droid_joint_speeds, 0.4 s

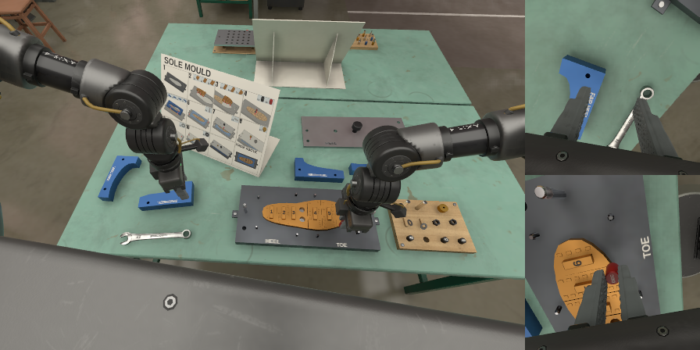R joints 83 24 -116 120 -68 -20 88, 383 -179 887, 0 0 -100, -100 -10 0, 14. L joints 96 40 -122 128 -64 -13 -73, 391 272 948, 0 0 -100, -92 -40 0, 48. Torso joints 835. Base. Head 9 59. Camera 118 11 1516, 52 8 -85, 15 -99 0

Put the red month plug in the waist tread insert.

[-0.01, -0.57, 0.10, -0.55, -0.02, 0.24, 0.07, 1.00, 0.00, 0.00, 0.00, 0.00, 0.00, 0.00, 0.00, 0.56, 0.002, 0.000, 0.000, 0.000, 0.00, 0.00]
